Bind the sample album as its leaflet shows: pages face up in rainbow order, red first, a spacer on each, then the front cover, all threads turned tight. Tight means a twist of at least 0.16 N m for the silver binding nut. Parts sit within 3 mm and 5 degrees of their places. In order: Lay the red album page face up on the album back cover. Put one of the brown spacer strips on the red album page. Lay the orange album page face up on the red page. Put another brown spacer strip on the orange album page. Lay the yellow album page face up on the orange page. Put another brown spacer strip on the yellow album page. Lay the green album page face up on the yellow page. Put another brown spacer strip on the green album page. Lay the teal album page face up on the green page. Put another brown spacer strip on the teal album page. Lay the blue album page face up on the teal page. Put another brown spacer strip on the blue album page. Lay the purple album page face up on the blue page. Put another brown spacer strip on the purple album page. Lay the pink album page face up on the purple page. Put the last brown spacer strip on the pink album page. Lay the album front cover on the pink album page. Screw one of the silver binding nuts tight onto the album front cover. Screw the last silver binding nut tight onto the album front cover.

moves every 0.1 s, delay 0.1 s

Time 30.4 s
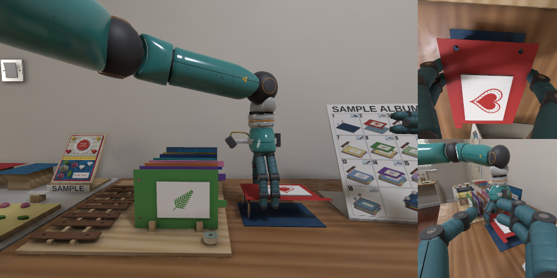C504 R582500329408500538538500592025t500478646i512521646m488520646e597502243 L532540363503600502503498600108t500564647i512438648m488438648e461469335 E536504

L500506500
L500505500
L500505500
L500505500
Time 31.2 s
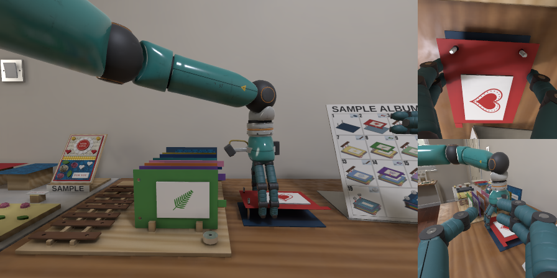C504 R582500329408500538538500592025t500478646i512521646m488520646e597502243 L531545364503600502503498600108t500564647i512438648m488438648e461472335 E536504

L500500500
L500505500
L500511500
L500513500e502503500
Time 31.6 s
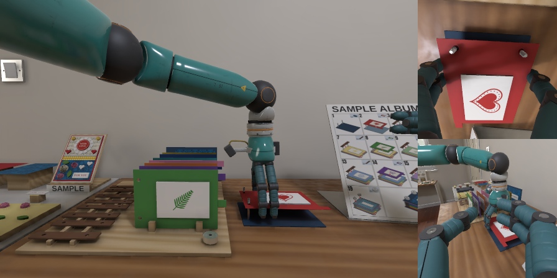C504 R582500329408500538538500592025t500478646i512521646m488520646e597502243 L531545364503600502503498600108t500564647i512438648m488438648e461472335 E536504

L500510500
L500505500
hold
hold
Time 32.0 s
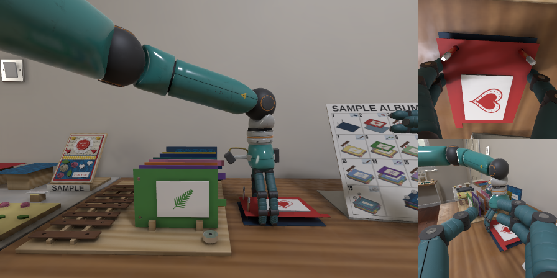C504 R582500329408500538538500592025t500478646i512521646m488520646e597502243 L531549364503600502503498600108t500564647i512438647m488438648e462473335 E536504

L500502500501500500500
hold
hold
Lt500476502i500517502m500517502
Lt500492501i500506501m500506501
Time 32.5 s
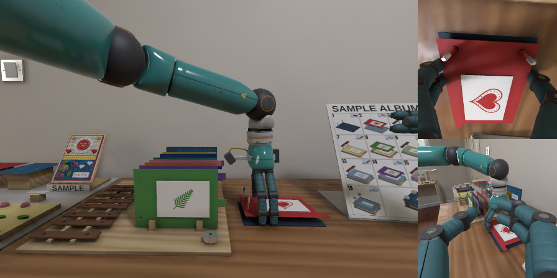C504 R582500329408500538538500592025t500478646i512521646m488520646e597502243 L531549364503600502503498600108t500564647i512438647m488438648e462473335 E536504

Lt500501500i500499500m500499500
Lt500502500i500498500m500498500
Lt500503501i500497501m500497501
Lt500503501i500496501m500496501
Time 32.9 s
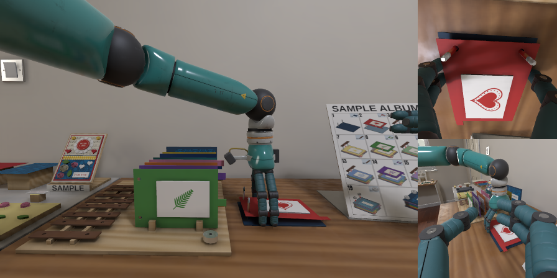C504 R582500329408500538538500592025t500478646i512521646m488520646e597502243 L531549364503600502503498600114t500567646i512436647m488435647e462473335 E536504

Lt500505500i500494500m500494500
Lt500503499i500495499m500494499
L500499500i500496499m500497499
L500493500i500497499
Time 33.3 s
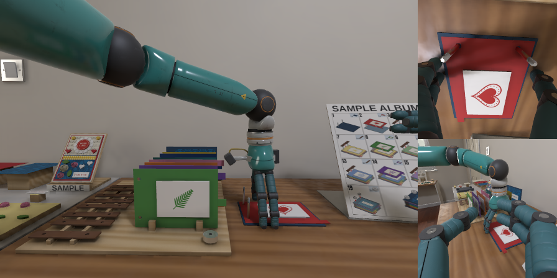C504 R582500330408500538538500592025t500478646i512521646m488520646e597502243 L531549364503600502503498600125t500571646i512430647m488428647e462473335 E536504

L500485500i500499499m500502499
L500474500i500501500
L500467500
L500471500
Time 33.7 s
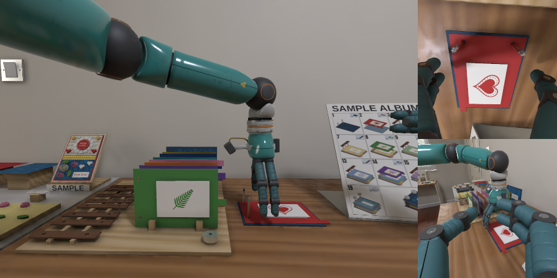C504 R582500329408500538538500592025t500478646i512521646m488520646e597502243 L531541364503600503503497600125t500571646i512428646m488430647e461470335 E536504

L500481500i500501500
L500491500
hold
hold
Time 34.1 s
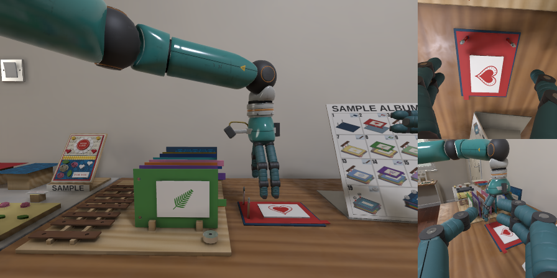C504 R582500329408500538538500592025t500478646i512521646m488520646e597502243 L531534364503600503503497600124t500571646i512430646m488430646e460466335 E536504

hold
L498493499t500492499i500509500m500509500
L494485498t500489499i500512500m500513500
L486474496t500490500i500512500m500512500
L477467492t500492500i500512500m500512500
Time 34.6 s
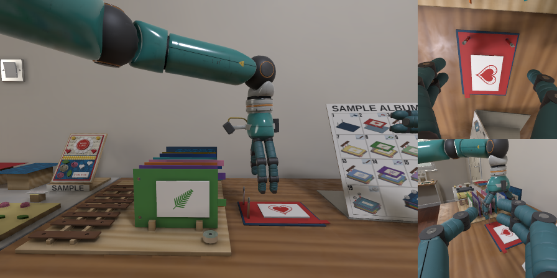C504 R582500329408500538538500592025t500478646i512521646m488520646e597502243 L530531363503600503503497600109t500564646i512438647m488438647e458464335 E536504

L468465490499500501500t500494500i500512500m500512500
L461468488t500494500i500512500m500512500
L457476487t500494500i500512500m500512500
L454484485t500492500i500512500m500512500e455487490
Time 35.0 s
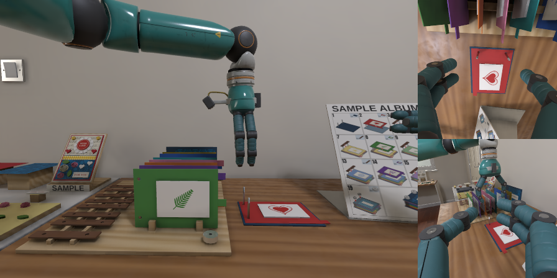C504 R582500329408500538538500592025t500478646i512521646m488520646e597502243 L517516359503600502503498600086t500555646i512452647m488453646e444456334 E536504

L451491485t500491500i500512500m500512500e454489487
L450496485499500501500t500491500i500512500m500512500
L450499485t500491500i500512500m500512500
L450500485t500491500i500512500m500512500
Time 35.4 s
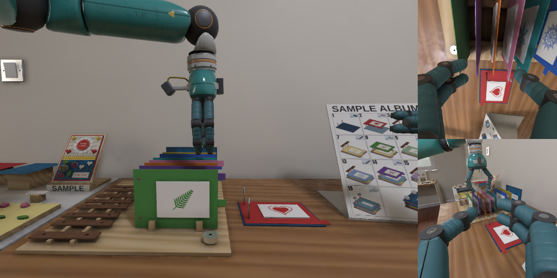C504 R582500329408500538538500592025t500478646i512521646m488520646e597502243 L496512352502600502503498600062t500545646i512466647m488467647e423452328 E536504

L450500484t500489500i500505500m500505500
L450501484499500501500t500488500i500505500m500505500
L451503485t500488500i500504500
L451506485500500501500t500494500i500501500m500501500
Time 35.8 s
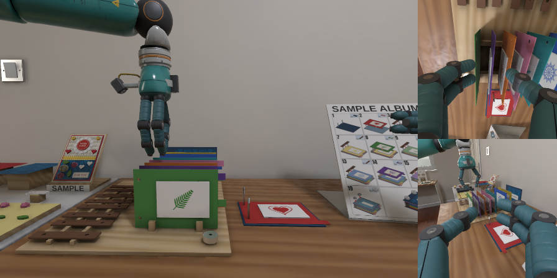C504 R582500329408500538538500592025t500478646i512521646m488520646e597502243 L471512345502600501502499600037t500531646i512477647m488477647e399450312 E536504

L452513486500500502500t500493498i500507498m500507498
L454520487t500496500i500501500m500501500
L459528488499500501500t500493498i500504499m500504499e477499469
L464534489t500485495i500510497m500510497e484500475
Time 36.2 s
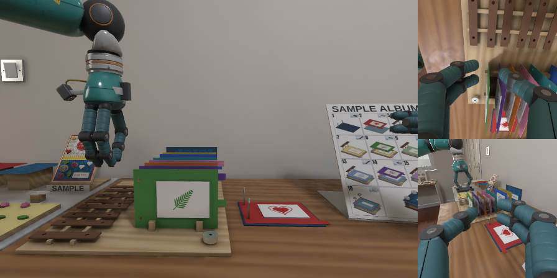C504 R582500329408500538538500592025t500478646i512521646m488520646e597502243 L453518339501600501502499600025t500524645i512481646m488481646e388449300 E536504

L470538491t500498500i500501500m500501500e490499482
L476538493500500501500t500504502i500496501m500496501e495499490
L486530496m500493502
L494520498i500496501
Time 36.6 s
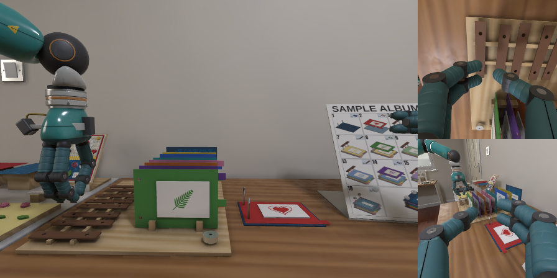C504 R582500329408500538538500592025t500478646i512521646m488520646e597502243 L440533335500600500503500600017t500518644i512483645m488484645e383448292 E536504

L498510500
hold
hold
hold
L501502497
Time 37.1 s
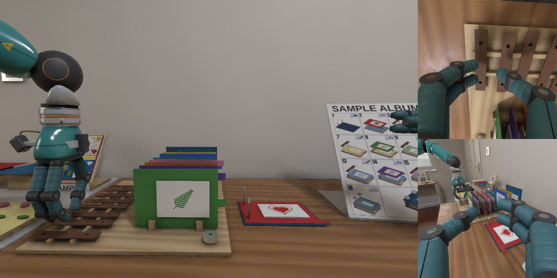C504 R582500329408500538538500592025t500478646i512521646m488520646e597502243 L438539334500600500502500600024t500521645i512480646m488480646e384448293 E536504

L502506495
L502512493
L502516493
L501515496
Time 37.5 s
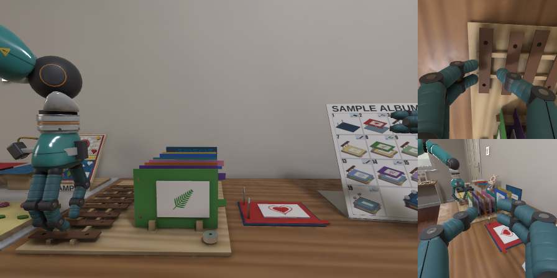C504 R582500329408500538538500592025t500478646i512521646m488520646e597502243 L439543331500600500502500600024t500521645i512480646m488480646e384448294 E536504

L501511499
L500505500
L500501500
hold
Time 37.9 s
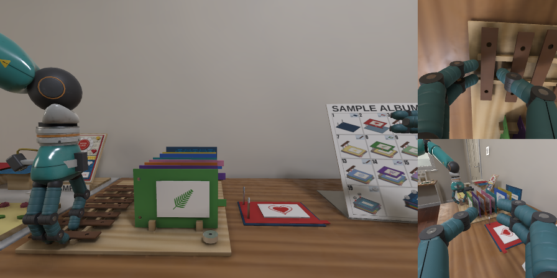C504 R582500329408500538538500592025t500478646i512521646m488520646e597502243 L439546331500600500502500600024t500521645i512480646m488480646e385449295 E536504

hold
L500500500t500496500i500504500m500504500
hold
Lt500496500i500505500m500504500
Lt500496500i500505500m500504500
Lt500496500i500504500m500504500
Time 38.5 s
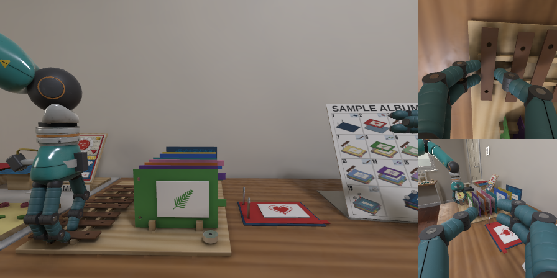C504 R582500329408500538538500592025t500478646i512521646m488520646e597502243 L439546331500600500502500600017t500518645i512483646m488483646e385449295 E536504

Lt500501500i500499500m500505500
Lt500497499i500503499m500502499
Lt500494498i500505498m500503498
Lm500502499
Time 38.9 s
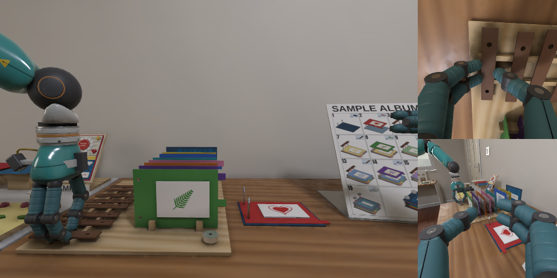C504 R582500330408500538538500592025t500478646i512521646m488520646e597502243 L439546331500600500502500600014t500516645i512485647m488486646e385449295 E536504

L500499500
Li500506498m500503499
L500499501
L500498501t500497499m500503499
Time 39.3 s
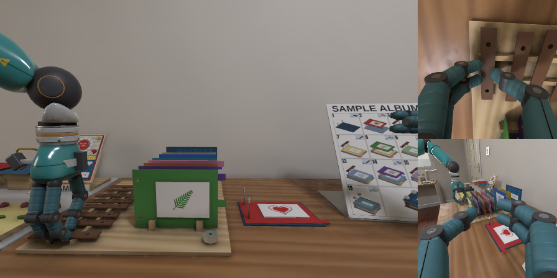C504 R582500329408500538538500592025t500478646i512521646m488520646e597502243 L439546331500600500502500600009t500512644i512485647m488487646e385449295 E536504

L500498501t500499500i500505499m500501500
L500495500t500498500i500503500m500502500
L500489499500501501500t500501502i500500502m500500502
L500478499500504501500t500499502i500502501m500502501
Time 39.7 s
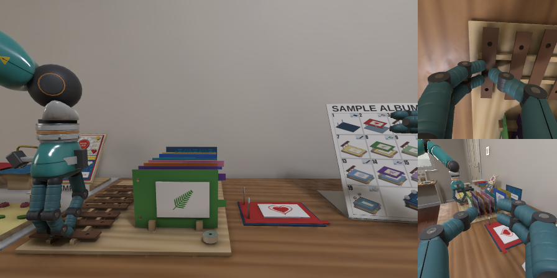C504 R582500329408500538538500592025t500478646i512521646m488520646e597502243 L439544331500600500502500600003t500510644i512490645m488489645e385448294 E536504

L500465499500510500500t500498501i500503501m500503501e491499484
L500457499499514500500t500496500i500505500m500505500e490500483
L500471499499510500500t500496500i500505500m500505500
Lt500495498i500505498m500504498
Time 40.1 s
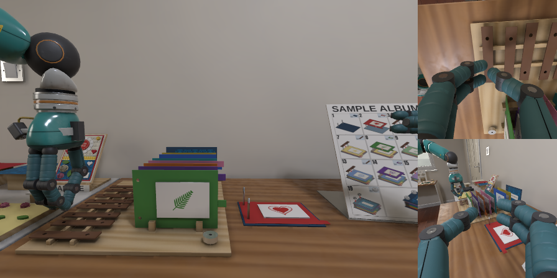C504 R582500329408500538538500592025t500478646i512521646m488520646e597502243 L439531331500600500516500599000t500508645i512493647m488492647e381448289 E536504

L500500501t500487493i500510495m500510495
Lt500480489i500515492m500515492
Lt500485492i500512494m500511495
L500498500t500490495i500509496m500508497
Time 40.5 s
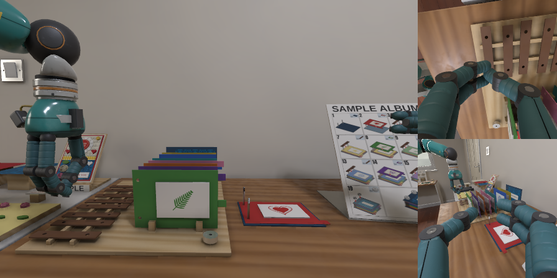C504 R582500329408500538538500592025t500478646i512521646m488520646e597502243 L439528331500600500519500598000t500502643i512497645m488497645e381448288 E536504

L500494500500499500500t500499498i500500499m500500499
L500493500500497500500t500513501i500488501m500489501
L500501500500493500500t500519502i500482502m500483502
L500513501500490500500i500484502m500484502
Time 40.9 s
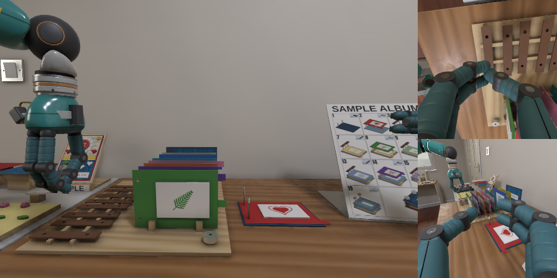C504 R582500329408500538538500592025t500478646i512521646m488520646e597502243 L439526331500600500517500599000t500505643i512495645m488494645e381448287 E536504

L500525501500491500500t500510501m500491501
L499529501501493500500t500503501i500497500
L500523500501496500500t500501500
L500514500
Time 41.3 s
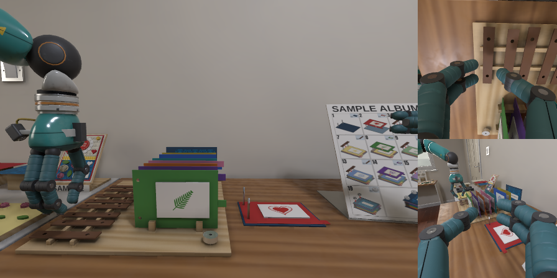C504 R582500330408500538538500592025t500478646i512521646m488520646e597502243 L439537331500600500503500600025t500522646i512479647m488480647e383448291 E536504

L500506500
hold
hold
L500507500
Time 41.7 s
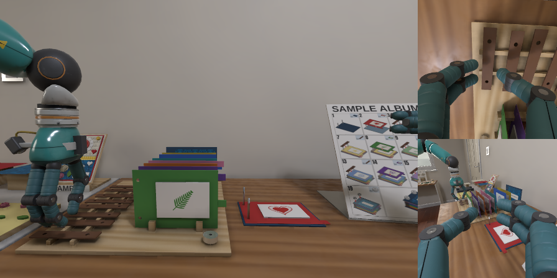C504 R582500329408500538538500592025t500478646i512521646m488520646e597502243 L439539331500600500503500600025t500522645i512479647m488479647e383448292 E536504

L501514501500501500500
L501517501
L500516500
L499509500
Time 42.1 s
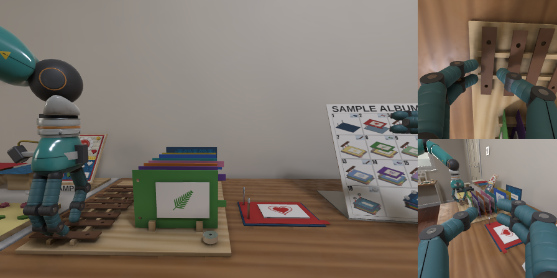C504 R582500330408500538538500592025t500478646i512521646m488520646e597502243 L439544331500600500503500600025t500522645i512479647m488479647e385448295 E536504

L500503500
hold
hold
Lt500496500i500505500m500505500
Lt500495500i500506500m500506500
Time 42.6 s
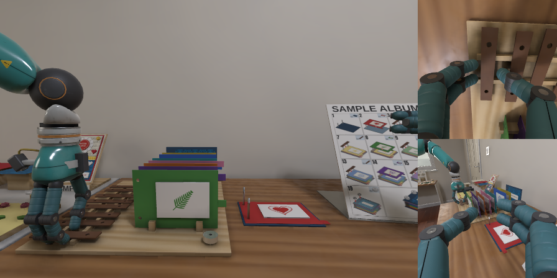C504 R582500329408500538538500592025t500478646i512521646m488520646e597502243 L439546331500600500503500600025t500522645i512480647m488479647e385449296 E536504

Lt500495500i500506499
Lt500495500i500506499m500506499
Lt500495500i500502499m500503499
Lt500496498i500504498m500504498
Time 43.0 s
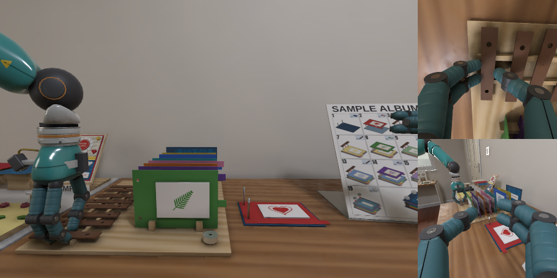C504 R582500329408500538538500592025t500478646i512521646m488520646e597502243 L439546331500600500503500600015t500517646i512484647m488484647e385449296 E536504

Lt500489495i500511496m500511496
hold
Lt500494498i500509497m500508498
L500500501t500496499i500509497m500505498
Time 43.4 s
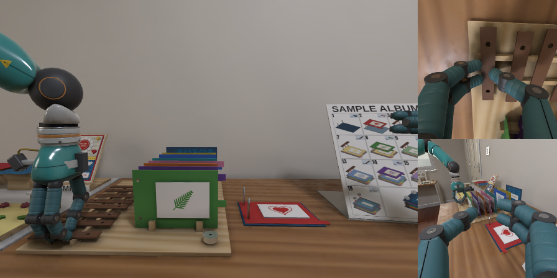C504 R582500329408500538538500592025t500478646i512521646m488520646e597502243 L439546331500600500503500600006t500510643i512485647m488489645e385449296 E536504

L500499502t500495498m500505499
Li500510496m500505498
L500498502t500494497m500506498
L500498501t500493497i500511496
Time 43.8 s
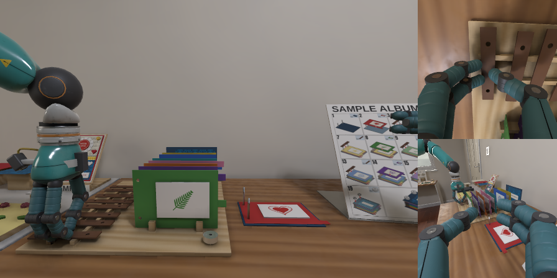C504 R582500329408500538538500592025t500478646i512521646m488520646e597502243 L439546331500600500503500600006t500510643i512485647m488489646e385448295 E536504

L500497501i500509497m500507497
L500492500t500491496i500508497m500508497
L500484500500502500500m500508496e494501491
L500471499500507500500t500490495i500509496m500509496
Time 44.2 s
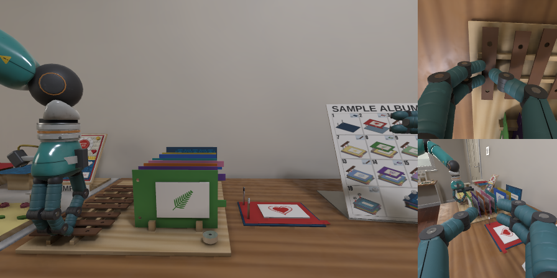C504 R582500329408500538538500592025t500478646i512521646m488520646e597502243 L439544331500600500503500600004t500511644i512490645m488490645e385448295 E536504

L500460499500513500500t500489494
L500453499499516500500t500488494i500510496m500510496
L501451500499517500500t500487493i500510495m500511495
L507455502500517500500e498503498
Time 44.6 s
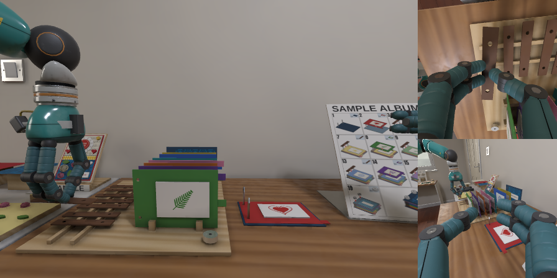C504 R582500329408500538538500592025t500478646i512521646m488520646e597502243 L439528331500600500520500598003t500511644i512490645m488490645e381447288 E536504

L515463506500517500500t500485493i500512495m500512495e504505512
L528477512499518500500
L539489517499518500500
L546496519500517500500
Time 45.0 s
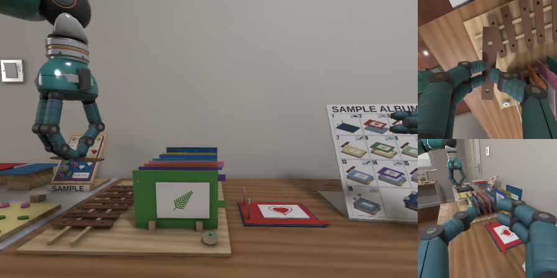C504 R582500329408500538538500592025t500478646i512521646m488520646e597502243 L446512334500600500545500589003t500511644i512490645m488490645e383449292 E536504

L547499520500516500500
L547501520500516500500
L548500520500517500500
L548500519500517500500
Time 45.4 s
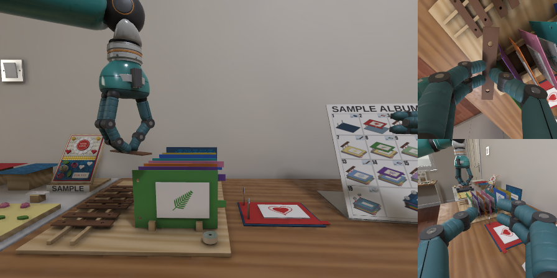C504 R582500329408500538538500592025t500478646i512521646m488520646e597502243 L466511343500600500566500575003t500511644i512490645m488490645e398450311 E536504

L547500519501517499500
L547500520501517499500e543503525
L547500520501517499500e545502522
L548500520500517500500
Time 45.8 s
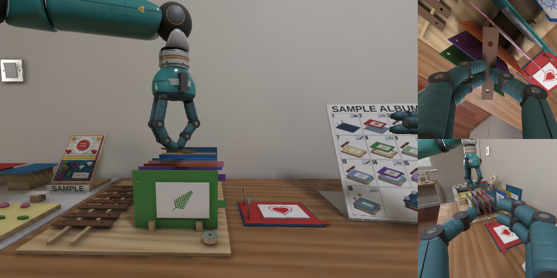C504 R582500329408500538538500592025t500478646i512521646m488520646e597502243 L489511353500600500585500552003t500511644i512490645m488490645e421453327 E536504

L547501519500516500500
L545503519501517499500
L541507517501517499500
L531520513501517500500
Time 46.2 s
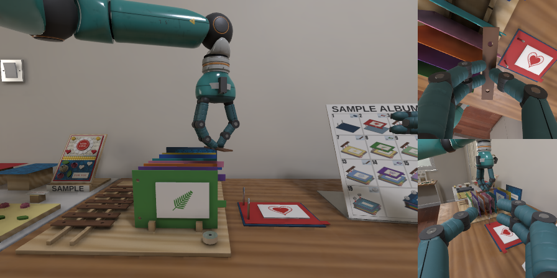C504 R582500329408500538538500592025t500478646i512521646m488520646e597502243 L507512360500600499595500532003t500511644i512490645m488490645e437455332 E536504

L519532509501517500500
L509541504501517499500
L502542501501515499500
L500533500500510500500
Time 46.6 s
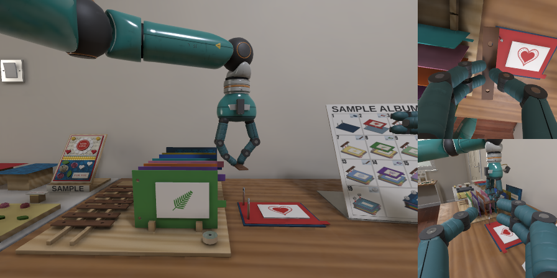C504 R582500329408500538538500592025t500478646i512521646m488520646e597502243 L517524364500600500600500506003t500511644i512490645m488490645e448462335 E536504

L500521500e500505500
L500510500500501499500
hold
hold
